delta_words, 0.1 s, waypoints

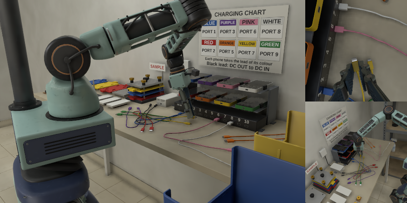R 151 377 1079, 27 96 -11, -38 0 -92, 15. Base. Camera 417, -1 28 96, 100 3 0

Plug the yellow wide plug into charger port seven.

R right 40 up 20 near 30 ccw 28 close 15 B500500500
